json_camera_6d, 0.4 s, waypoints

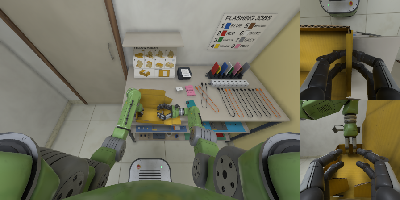R 67 87 803, -100 -1 8, 5 -83 56, 34, tips 19 -25 146, 18 25 147, -18 24 146, -18 -24 146. L -101 109 861, 0 56 83, -100 -6 4, 3, tips 18 9 142, 18 -10 142, -18 -10 142, -18 9 143. Base. Head 0 56. Camera 803, 0 -56 -83
{"right": {"position": [0.067, 0.087, 0.803], "rotation": [-0.059, -0.564, -0.823, 0.050, -0.825, 0.562], "gripper": 0.034, "thumb": [0.019, -0.025, 0.146], "index": [0.018, 0.025, 0.147], "middle": [-0.018, 0.024, 0.146], "ring": [-0.018, -0.024, 0.146]}, "left": {"position": [-0.101, 0.109, 0.861], "rotation": [-0.071, 0.829, -0.555, -0.997, -0.059, 0.041], "gripper": 0.003, "thumb": [0.018, 0.009, 0.142], "index": [0.018, -0.010, 0.142], "middle": [-0.018, -0.010, 0.142], "ring": [-0.018, 0.009, 0.143]}, "base": [0.000, 0.000, 0.000], "head": [0.000, 0.978]}

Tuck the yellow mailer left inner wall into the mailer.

{"right": {"position": [0.066, 0.087, 0.804], "rotation": [-0.057, -0.564, -0.824, 0.057, -0.826, 0.561], "gripper": 0.034, "thumb": [0.019, -0.025, 0.146], "index": [0.018, 0.025, 0.147], "middle": [-0.018, 0.024, 0.146], "ring": [-0.018, -0.025, 0.147]}, "left": {"position": [-0.104, 0.109, 0.860], "rotation": [-0.066, 0.830, -0.554, -0.998, -0.053, 0.039], "gripper": 0.000, "thumb": [0.018, -0.013, 0.129], "index": [0.018, 0.021, 0.124], "middle": [-0.018, 0.021, 0.124], "ring": [-0.018, -0.026, 0.119]}, "base": [0.001, 0.000, 0.000], "head": [0.001, 0.978]}
